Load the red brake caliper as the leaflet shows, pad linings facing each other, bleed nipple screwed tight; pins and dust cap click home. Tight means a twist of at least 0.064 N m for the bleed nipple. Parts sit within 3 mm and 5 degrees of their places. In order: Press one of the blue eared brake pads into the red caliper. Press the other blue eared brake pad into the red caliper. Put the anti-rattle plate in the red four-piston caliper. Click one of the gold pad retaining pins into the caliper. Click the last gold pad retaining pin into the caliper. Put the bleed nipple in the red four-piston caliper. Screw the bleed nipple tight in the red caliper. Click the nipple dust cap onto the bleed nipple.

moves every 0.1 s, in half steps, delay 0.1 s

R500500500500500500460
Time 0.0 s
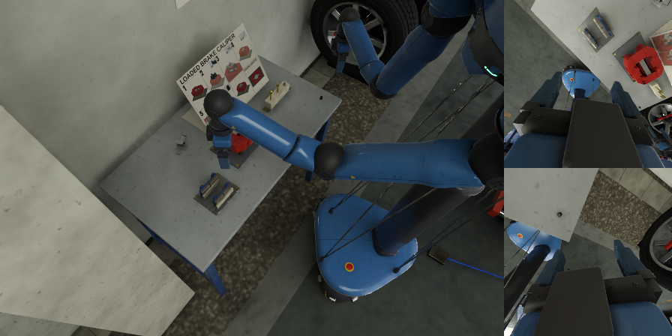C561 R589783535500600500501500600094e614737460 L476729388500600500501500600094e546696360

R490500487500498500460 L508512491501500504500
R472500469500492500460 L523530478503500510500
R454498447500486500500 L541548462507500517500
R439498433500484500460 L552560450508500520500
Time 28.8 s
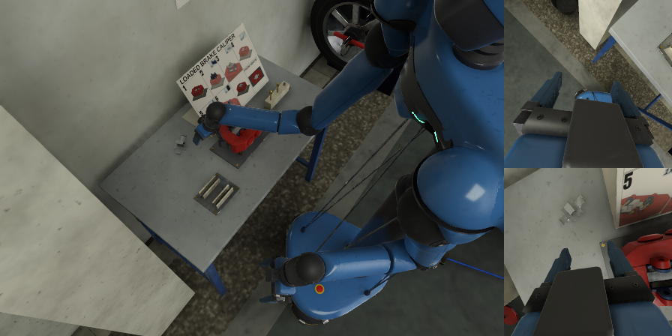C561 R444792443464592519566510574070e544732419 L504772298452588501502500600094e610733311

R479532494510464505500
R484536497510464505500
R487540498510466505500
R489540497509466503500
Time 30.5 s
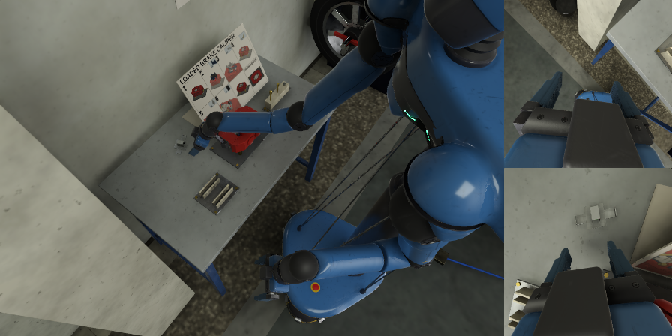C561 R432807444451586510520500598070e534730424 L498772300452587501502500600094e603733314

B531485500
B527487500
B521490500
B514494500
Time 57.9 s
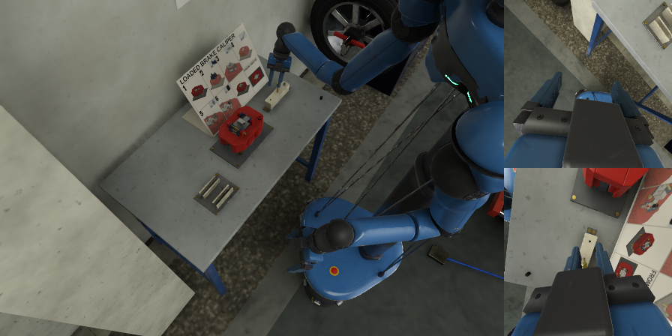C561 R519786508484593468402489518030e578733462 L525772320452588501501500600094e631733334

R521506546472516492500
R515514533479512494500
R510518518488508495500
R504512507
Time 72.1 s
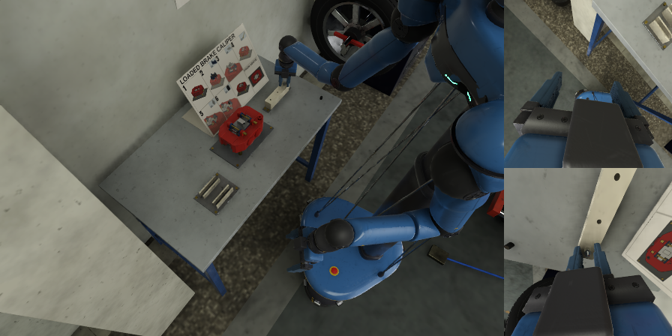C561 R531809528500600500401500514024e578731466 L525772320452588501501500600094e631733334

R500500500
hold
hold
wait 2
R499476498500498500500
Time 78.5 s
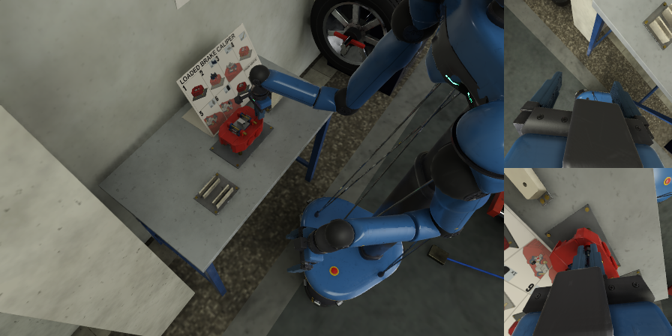C561 R502789468500600500545500410011e578736443 L525772320452588501501500600094e631733334

R502504499500524500500
hold
hold
R503504501500500500510
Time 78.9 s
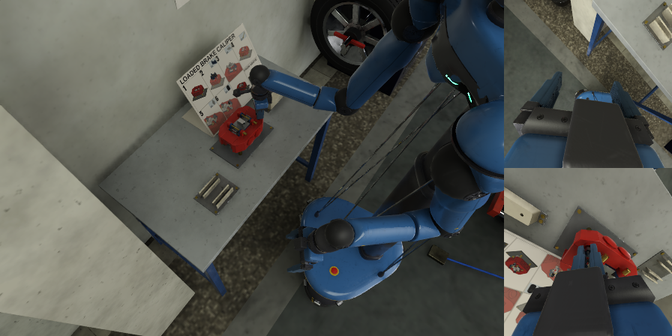C561 R502789468500600500517500401011e578736443 L525772320452588501501500600094e631733334

R503504501500500500509
hold
hold
hold
hold
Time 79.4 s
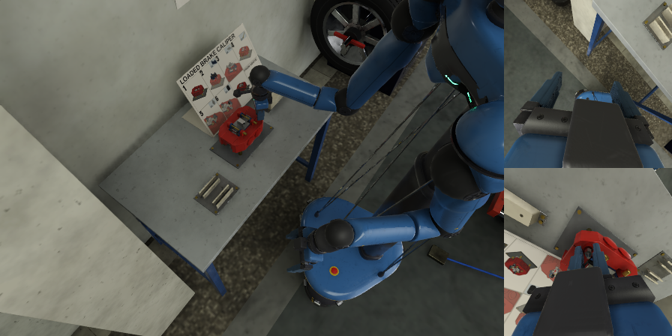C561 R502789468500600500517500401020e578736443 L525772320452588501501500600094e631733334

R499498498500494500500
R499498498500456500500
R500498500500416500500
R500498500500398500500
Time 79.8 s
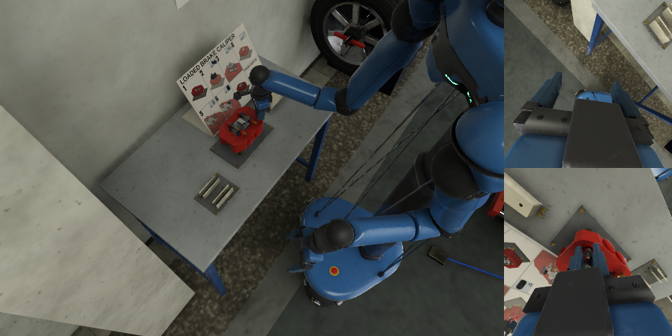C561 R502789468500600500539500408020e578736443 L525772320452588501501500600094e631733334

R498498501500394500500
R500500500500394500500
R500500500500394500500
R500500500500394500500
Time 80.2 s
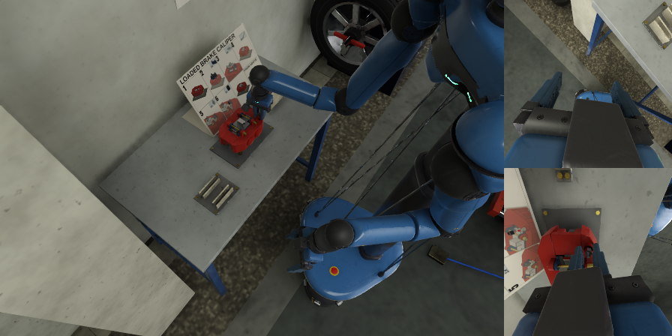C561 R502789468500600500593500464020e578736443 L525772320452588501501500600094e631733334

R500498500500394500500
R500500500500394500500
R500500500500394500500
R500500500500394500500
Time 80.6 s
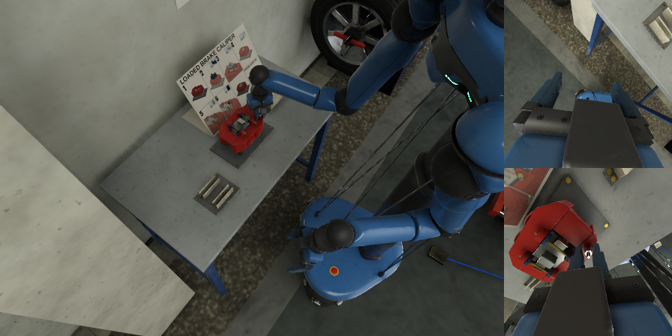C561 R502789468500600500591500542020e578736443 L525772320452588501501500600094e631733334

R502498499500394500500
R502498499500394500500
R500500500500394500500
R500500500500394500500
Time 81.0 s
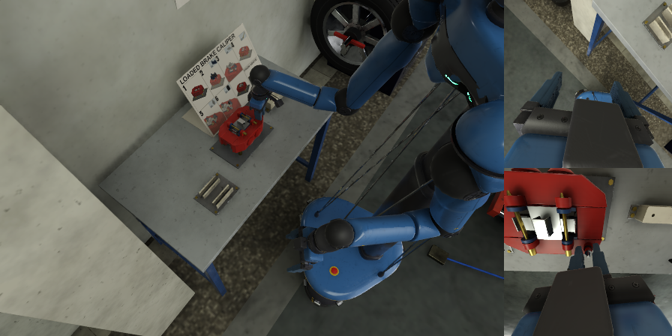C561 R502789468500600500532500595020e578736443 L525772320452588501501500600094e631733334

R500498500500394500500
R500498500500394500500
R500500500500394500500
R500500500502394499500
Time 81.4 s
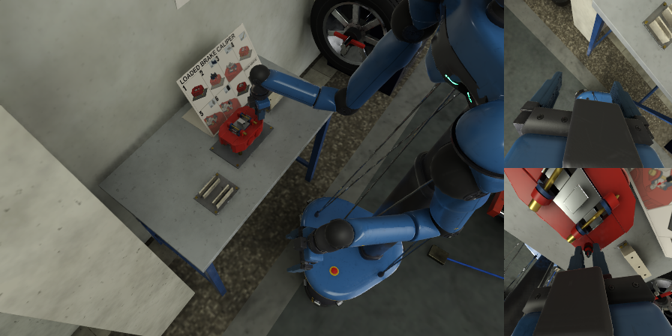C561 R502789468500600499454500589020e578736443 L525772320452588501501500600094e631733334

R500500500502394499500
R500498500500394500500
R500498500500394500500
R500500500500394500500
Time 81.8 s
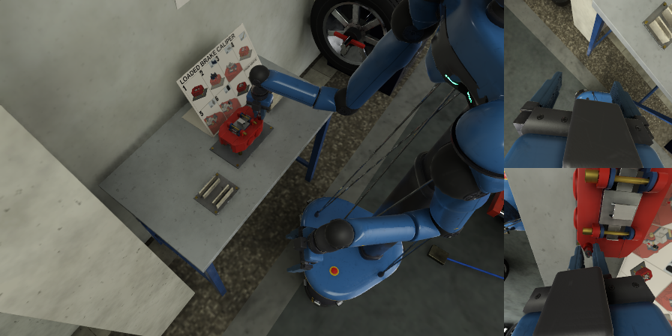C561 R502789468500600500404500528020e578736443 L525772320452588501501500600094e631733334

R500500500500394500500
R500500500500394500500
R500498500500402500500
R502498499500438500500
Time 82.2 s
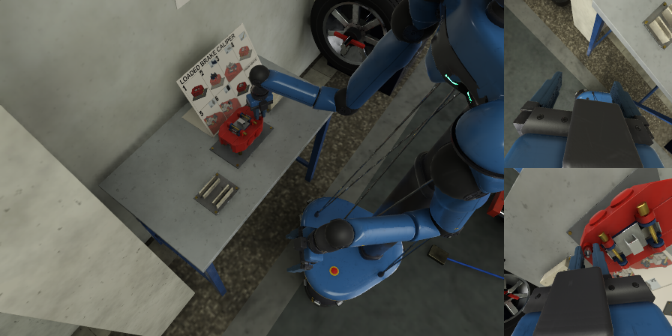C561 R502789468500600500413500451020e578736443 L525772320452588501501500600094e631733334

hold
hold
R501500502500500500480
hold
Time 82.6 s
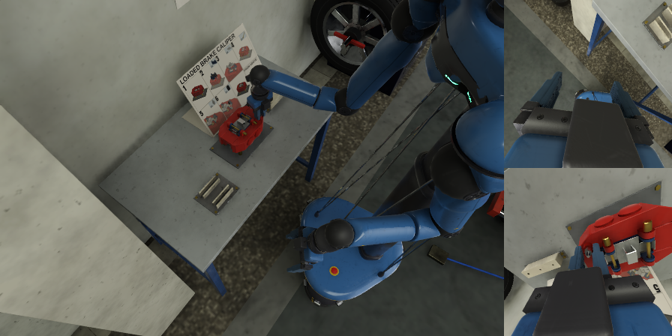C561 R502789468500600500423500436020e578736443 L525772320452588501501500600094e631733334

hold
hold
R500500500
hold
R500500500500508500500
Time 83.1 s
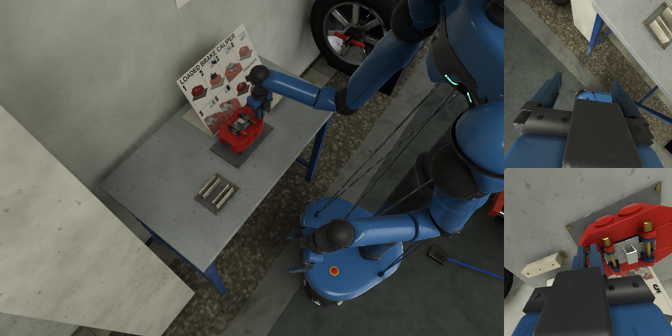C561 R502789468500600500423500436011e578736443 L525772320452588501501500600094e631733334

R500500500500546500500
R500500500500584500500
R500500500500602500500
R500500500500606500500
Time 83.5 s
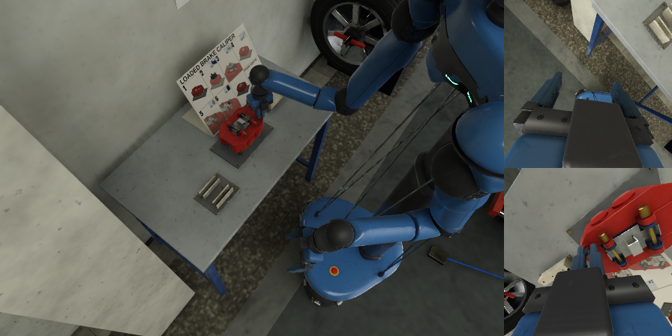C561 R502789468500600500406500465011e578736443 L525772320452588501501500600094e631733334

R500500500500606500500
R500500500500606500500
R500500500500606500500
R500500500500606500500
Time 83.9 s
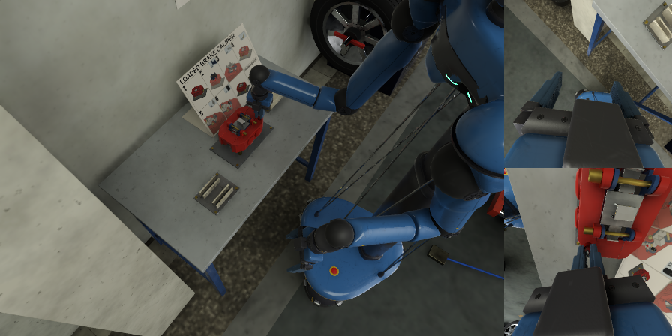C561 R502789468500600500410500543011e578736443 L525772320452588501501500600094e631733334

R500500500500606500500
R500500500500606500500
R500500500500606500500
R500500500500606500500
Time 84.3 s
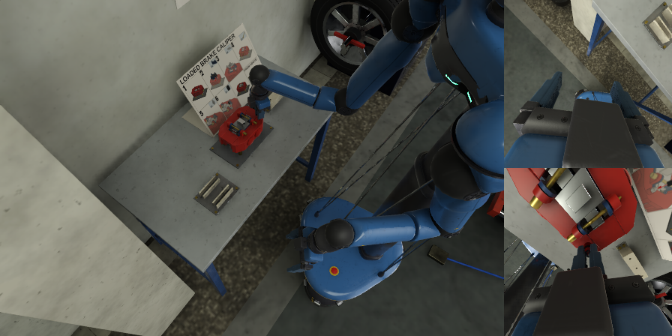C561 R502789468500600500469500595011e578736443 L525772320452588501501500600094e631733334

R500500500500606500500
R500500500500606500500
R500500500500606500500
R500500500500606500500
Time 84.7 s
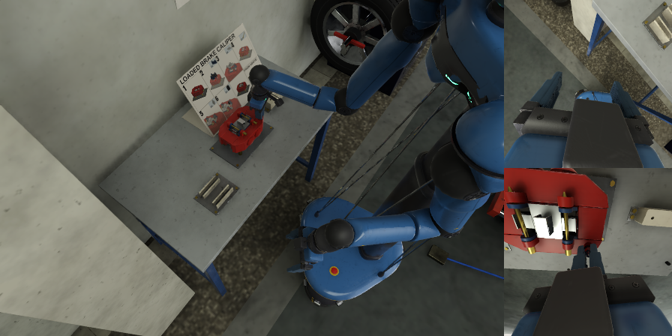C561 R502789468500600500547500588011e578736443 L525772320452588501501500600094e631733334

R500500500500606500500
R500500500500604500500
R500500500500606500500
R500500500500606500500
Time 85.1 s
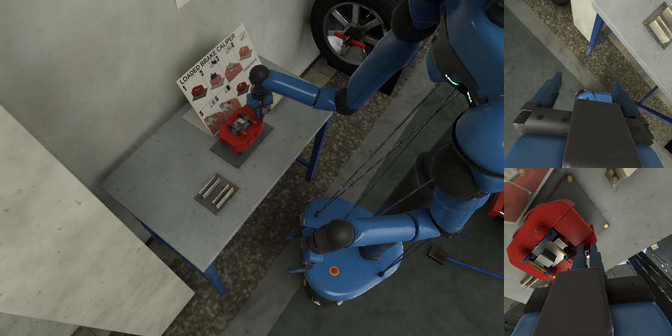C561 R502789468500600500596500528011e578736443 L525772320452588501501500600094e631733334

R500500500500606500500
R500500500500606500500
R500500500500606500500
R500500500500606500500
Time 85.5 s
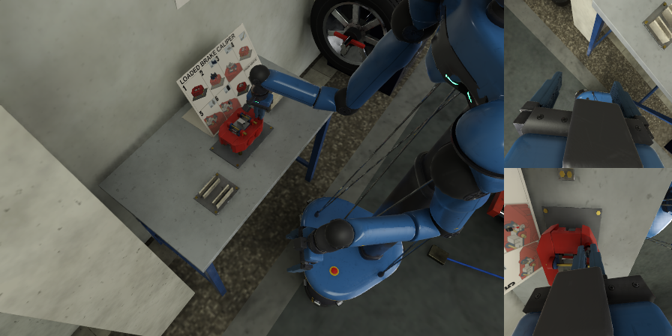C561 R502789468500600500586500450011e578736443 L525772320452588501501500600094e631733334

R500500500500606500500
R500500500500598500500
R500500500500562500500
hold
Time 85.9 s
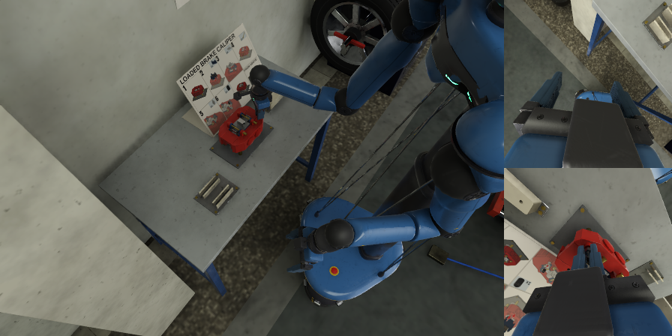C561 R502789468500600500526500403011e578736443 L525772320452588501501500600094e631733334

hold
hold
R500500500500500500510
R500500500500500500509
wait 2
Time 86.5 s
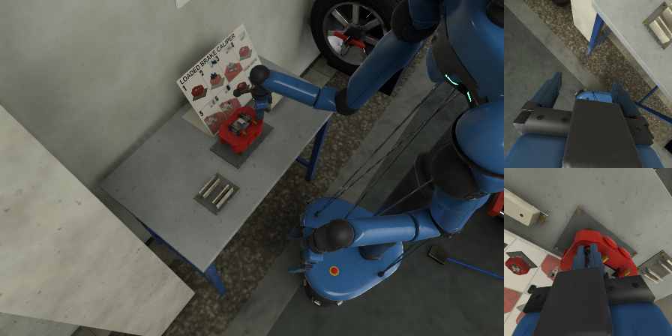C561 R502789468500600500517500401011e578736443 L525772320452588501501500600094e631733334

hold
hold
R500500500500476500500
R500500500500434500500
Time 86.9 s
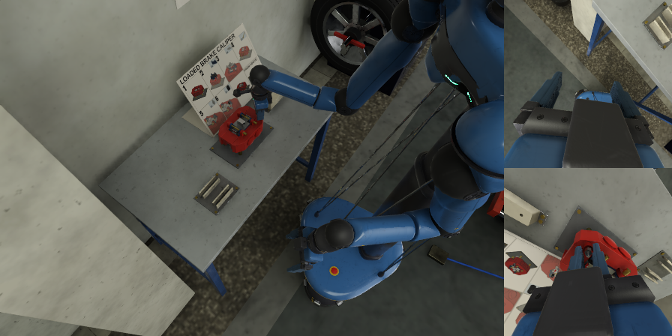C561 R502789468500600500517500401020e578736443 L525772320452588501501500600094e631733334

R500498500500404500500
R500498500500394500500
R500500500500394500500
R500500500500394500500
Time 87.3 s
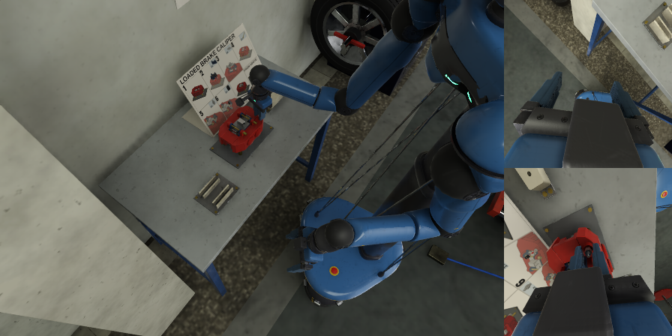C561 R502789468500600500572500430020e578736443 L525772320452588501501500600094e631733334

R500500500500394500500
R502500499500394500500
R502500499500394500500
R500498500500394500500
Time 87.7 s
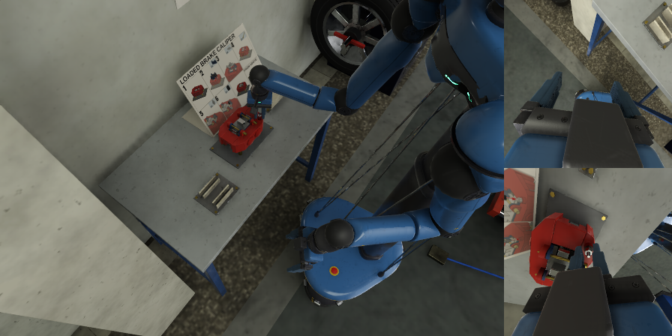C561 R502789468500600500600500504020e578736443 L525772320452588501501500600094e631733334

R500498500500394500500
R500500500500394500500
R500500500500394500500
R500500500500396500500
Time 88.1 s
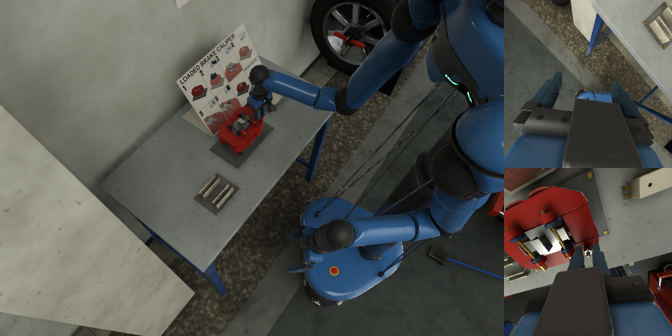C561 R502789468500600500566500575020e578736443 L525772320452588501501500600094e631733334

R500500500500394500500
R500500500500394500500
R500498500500394500500
R500498500500394500500
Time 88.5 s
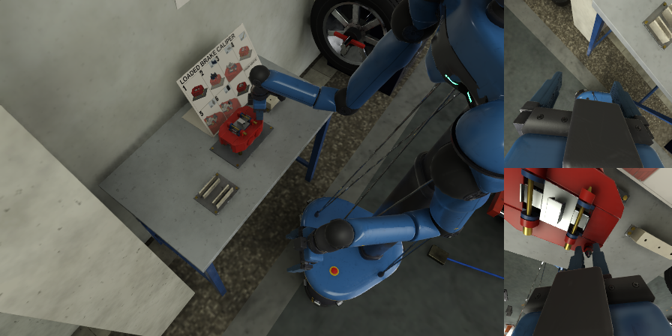C561 R502789468500600500493500600020e578736443 L525772320452588501501500600094e631733334

R500500500500394500500
R500500500500394500500
R500500500500394500500
R500500500500394500500
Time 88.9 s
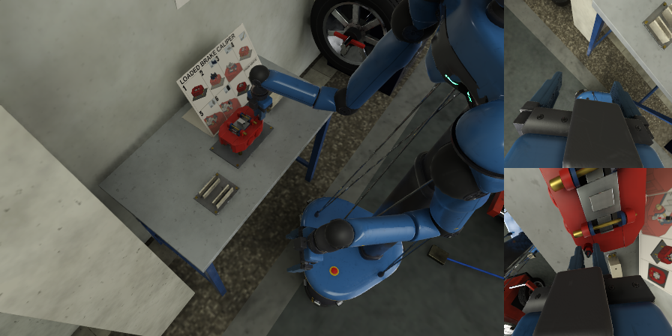C561 R502789468500600500423500564020e578736443 L525772320452588501501500600094e631733334

R502500499500394500500
R502498499500394500500
R500498500500394500500
R500500500501394502500
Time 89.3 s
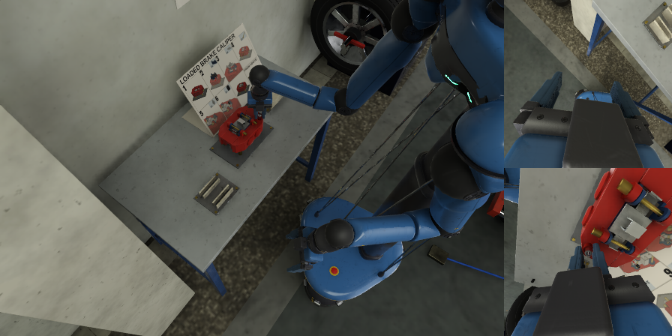C561 R502789468501600500401500488020e578736443 L525772320452588501501500600094e631733334

R500500500501418502500
R501500502500462500500
hold
R500500500
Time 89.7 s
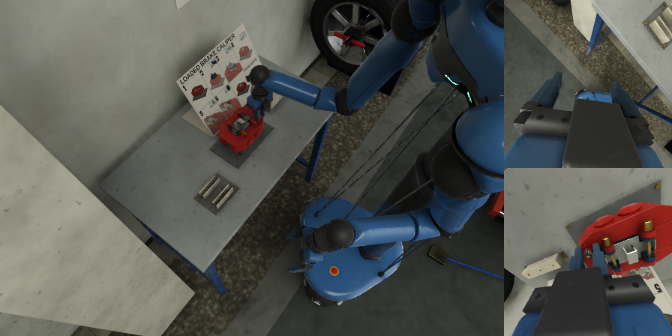C561 R502789468500600500423500437020e578736443 L525772320452588501501500600094e631733334

R500500500500500500480
hold
hold
hold
hold
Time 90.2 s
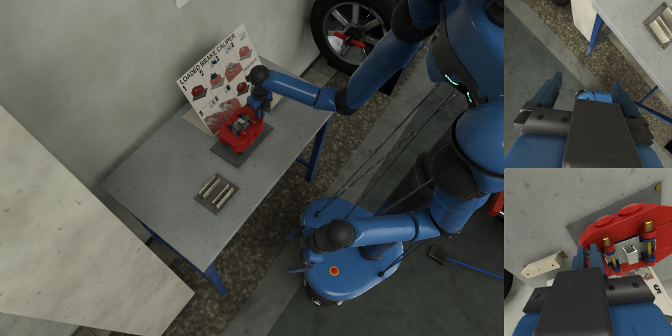C561 R502789468500600500423500436011e578736443 L525772320452588501501500600094e631733334

hold
R502498499500524500500
R502498499500566500500
R502498499500596500500
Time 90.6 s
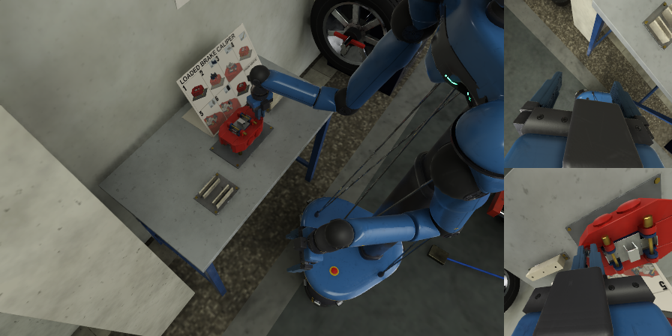C561 R502789468500600500415500448011e578736443 L525772320452588501501500600094e631733334

R500498500500604500500
R500498500500606500500
R500498500500606500500
R500498500500606500500
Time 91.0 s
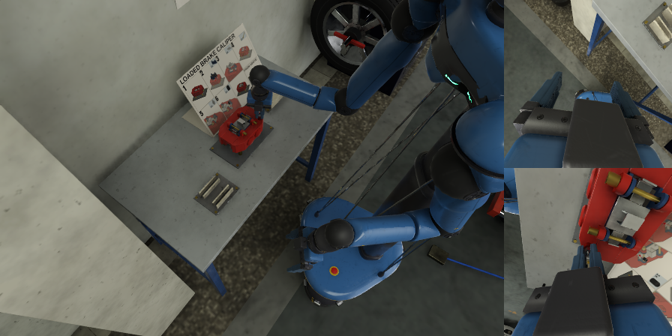C561 R502789468500600500403500524011e578736443 L525772320452588501501500600094e631733334

R500498500500606500500
R500498500500606500500
R500498500500606500500
R500498500500606500500
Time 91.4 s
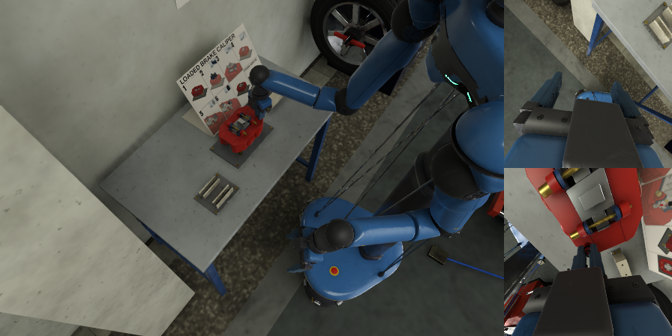C561 R502789468500600500450500587011e578736443 L525772320452588501501500600094e631733334

R500498500500606500500
R500498500500606500500
R500498500500606500500
R498498501500606500500
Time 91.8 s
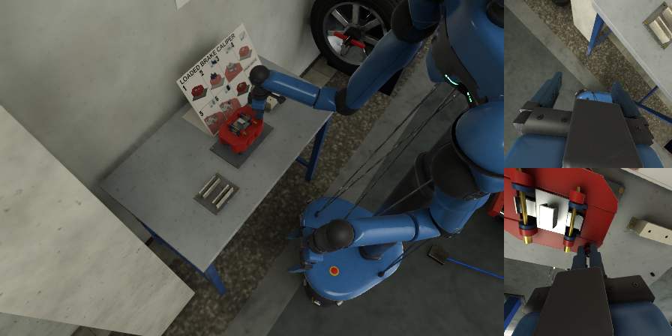C561 R502789468500600500528500596011e578736443 L525772320452588501501500600094e631733334

R498498501500606500500
R498498501500606500500
R500498500500606500500
R501498502500606500500
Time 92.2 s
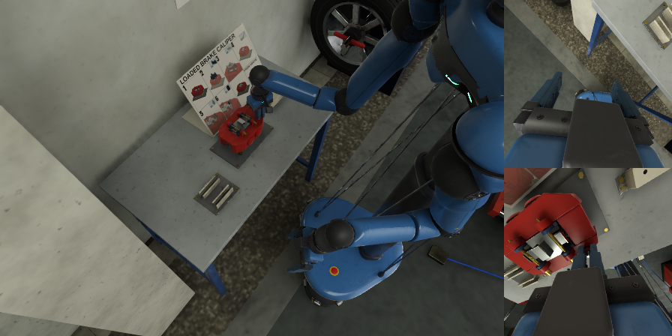C561 R502789468500600500588500547011e578736443 L525772320452588501501500600094e631733334

R501498502500606500500
R501498502502606499500
R501498502502606499500
R501498502500608500500
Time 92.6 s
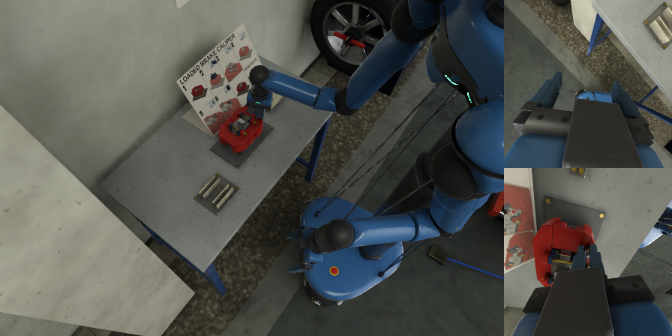C561 R502789468500600500595500469011e578736443 L525772320452588501501500600094e631733334

R501498502500608500500
R501498502502606499500
R501498502502606499500
R501498502500582500500
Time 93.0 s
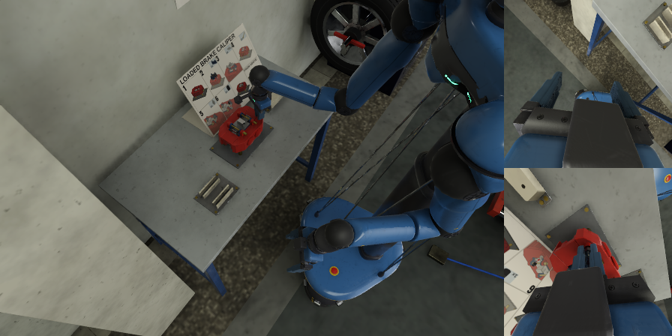C561 R502789468500600500543500409011e578736443 L525772320452588501501500600094e631733334

R502498499500538500500
hold
R502498499500500500500
hold
R503498501500500500510
